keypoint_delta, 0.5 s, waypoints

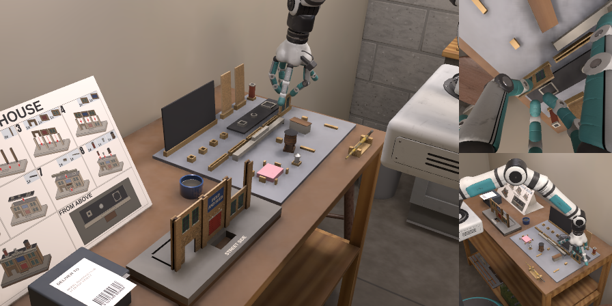R 190 605 1449, -8 100 5, -85 -10 53, 24, tips 0 -20 146, 109 -35 133, 11 16 147, -12 16 147, -112 -36 130. Base. Camera 690, 2 49 87, 100 -4 0

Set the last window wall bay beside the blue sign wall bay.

R499518499484499510515502490t500510500i504499496m494491499r506492499l499500499 B500500500
